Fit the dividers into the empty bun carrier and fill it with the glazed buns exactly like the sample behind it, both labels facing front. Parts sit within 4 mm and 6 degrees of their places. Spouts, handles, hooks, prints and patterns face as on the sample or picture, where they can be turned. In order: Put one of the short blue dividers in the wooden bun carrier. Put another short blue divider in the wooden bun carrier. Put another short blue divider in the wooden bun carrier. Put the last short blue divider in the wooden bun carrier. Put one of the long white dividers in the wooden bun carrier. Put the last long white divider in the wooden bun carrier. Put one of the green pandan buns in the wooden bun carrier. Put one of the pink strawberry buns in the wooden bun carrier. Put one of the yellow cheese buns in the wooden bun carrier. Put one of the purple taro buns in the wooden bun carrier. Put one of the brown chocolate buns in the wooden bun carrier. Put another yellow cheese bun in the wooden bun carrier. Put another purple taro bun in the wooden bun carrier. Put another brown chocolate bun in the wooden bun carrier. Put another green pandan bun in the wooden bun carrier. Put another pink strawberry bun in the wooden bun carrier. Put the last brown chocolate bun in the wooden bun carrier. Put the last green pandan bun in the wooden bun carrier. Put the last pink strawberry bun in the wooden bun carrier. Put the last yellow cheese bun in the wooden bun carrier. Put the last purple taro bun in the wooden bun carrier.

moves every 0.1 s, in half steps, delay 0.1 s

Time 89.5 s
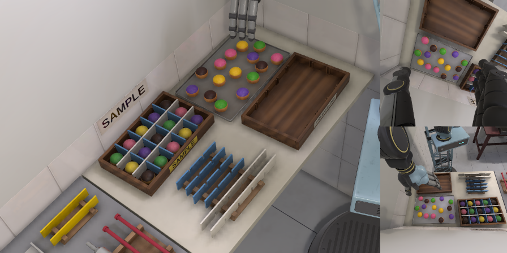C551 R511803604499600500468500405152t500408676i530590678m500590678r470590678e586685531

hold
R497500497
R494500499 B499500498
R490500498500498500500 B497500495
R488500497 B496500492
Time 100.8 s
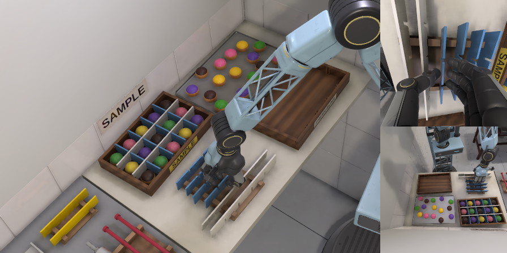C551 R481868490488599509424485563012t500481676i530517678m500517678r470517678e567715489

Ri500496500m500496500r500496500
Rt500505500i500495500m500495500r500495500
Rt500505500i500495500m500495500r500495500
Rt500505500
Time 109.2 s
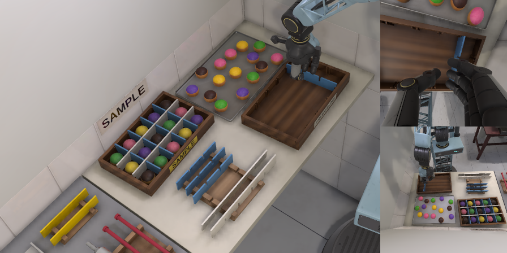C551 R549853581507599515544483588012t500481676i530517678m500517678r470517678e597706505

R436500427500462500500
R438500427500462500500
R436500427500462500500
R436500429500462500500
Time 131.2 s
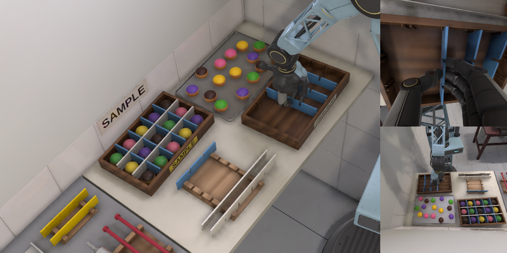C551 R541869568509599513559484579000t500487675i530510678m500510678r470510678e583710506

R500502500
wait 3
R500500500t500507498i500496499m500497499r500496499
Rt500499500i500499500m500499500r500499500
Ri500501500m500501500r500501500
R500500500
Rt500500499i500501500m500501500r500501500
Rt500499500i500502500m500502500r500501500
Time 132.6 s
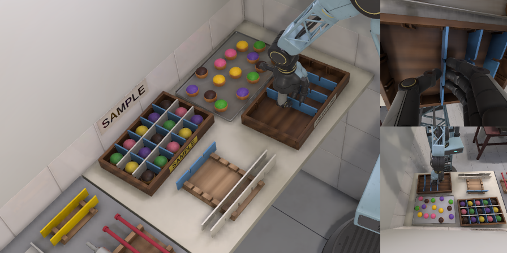C551 R541869568509599513559484579010t500482676i530516678m500516678r470515678e583710506

R500472500
R493450494500498500500
R481434485500494500500
R463438473500484500500
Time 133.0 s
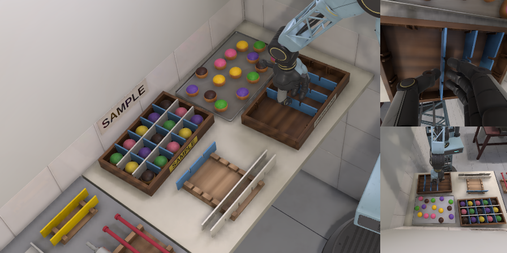C551 R540861567509599513558484580012t500481676i530517678m500517678r470517678e590707502

R449458464500474500500
R440480458500466498500
R440490456500464498500
R442496458500464500500
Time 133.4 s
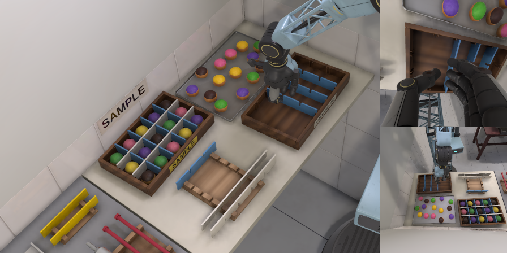C551 R529853559507599515541483590012t500481676i530517678m500517678r470517678e592706498

R444500459500464500500
R444502459500462500500
R444500459500462500500
R444500459502464500500
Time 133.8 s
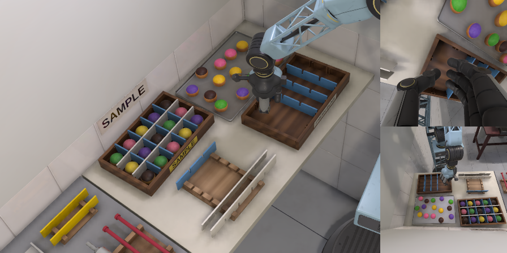C551 R517853550503598517514483597012t500481676i530517678m500517678r470517678e589707497

R444500459502464502500
R444500457500464502500
R444500459500464500500
R443500461500464500500
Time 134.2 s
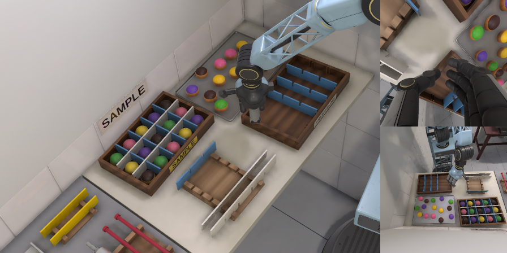C551 R504853541498598518488482598012t500481676i530517678m500517678r470517678e585708496

R444500459500464502500
R444500459502464502500e484508507
R444500459502464500500e482508506
R444500459500464500500
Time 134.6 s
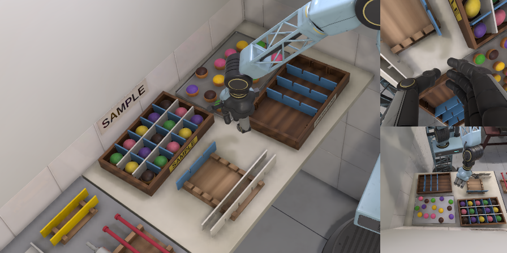C551 R494853533493598518465481592012t500481676i530517678m500517678r470517678e582709496

R444500459500464502500
R445500459500464502500
R444500459500464502500
R440502458500464502500
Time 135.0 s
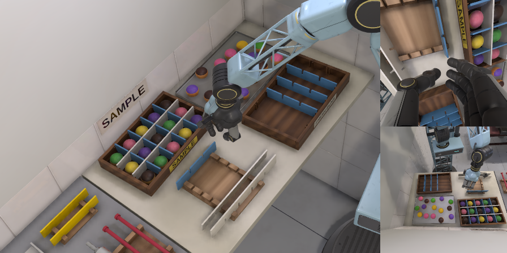C551 R480853523488598516439480577012t500481676i530517678m500517678r470517678e575712497

R435502453500466502500
R431504450500476502500
R429508452500488502500
R443514463
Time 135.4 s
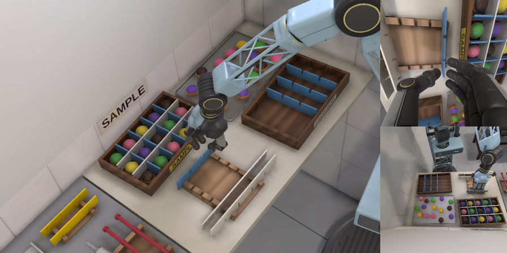C551 R466854512485598513425480562012t500481676i530517678m500517678r470517678e566716497

R464516478
R486512491
R494504499
hold
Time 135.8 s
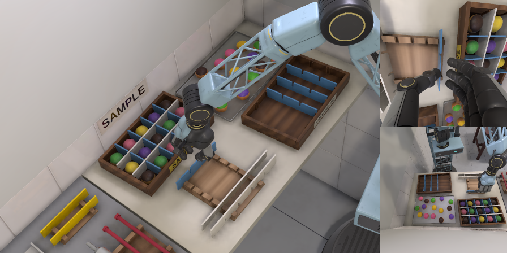C551 R459856508484598513424480562012t500481676i530517678m500517678r470517678e562719496

hold
hold
R502514498
R502528498
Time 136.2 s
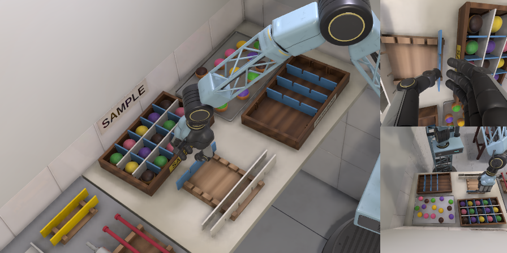C551 R458856508484598513424479562012t500481676i530517678m500517678r470517678e561719496

R502542500
R500546500
R500540500
R502530500
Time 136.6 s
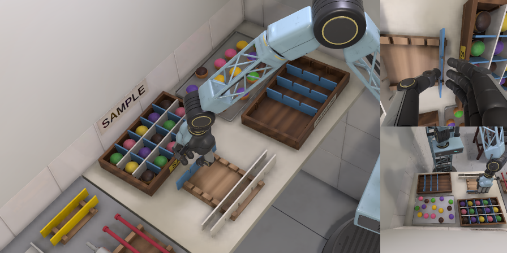C551 R459865508484598513424480562012t500481676i530517678m500517678r470517678e556722497

R502514498
R502506498
hold
hold
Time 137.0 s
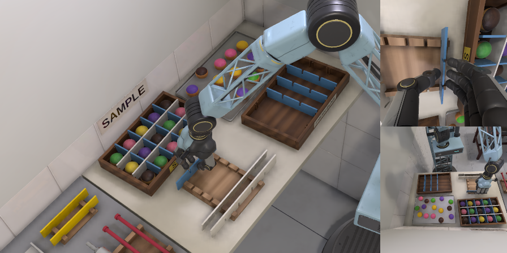C551 R459868508484598513424479562012t500481676i530517678m500517678r470517678e555723496

R500500502t500501500i500498500m500498500r500498500
R498502502t500505500i500494500m500495500r500494500
hold
Rt500505500i500494500m500495500r500494500
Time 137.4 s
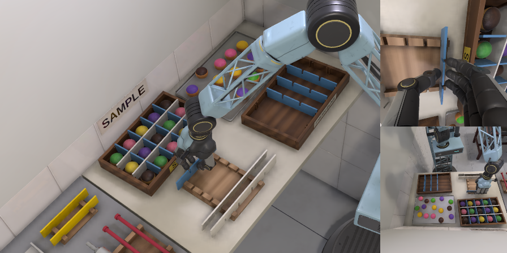C551 R459869508484598513424479562006t500484676i530513678m500513678r470513678e555723497

Rt500505500i500494500m500495500r500494500
Rt500499500i500499500m500495500r500498500
Rt500503499i500498499m500499500r500498499
R502498500t500509496i500496497m500497498r500496497
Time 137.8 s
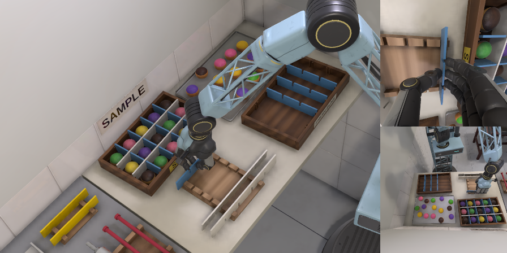C551 R459869508484598513424479562002t500484676i530510679m500510679r470510679e555723497

R502486500t500515494i500493497m500495497r500493497
R500466500t500515493i500493497m500494497r500493497
R500438500i500492497r500492497
R505420503500502500500m500493497
